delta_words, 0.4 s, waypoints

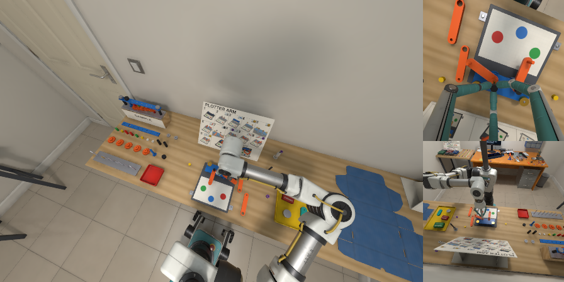R 74 771 242, 0 100 0, -87 0 49, 10, tips 0 -10 199, 10 6 199, -11 6 199. Base. Camera 1680, 0 87 50, 100 0 0

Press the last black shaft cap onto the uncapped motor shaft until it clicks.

R left 1 down 12 near 3 tipaway 0 close 10t500512496i482492493m518490492 B500500500
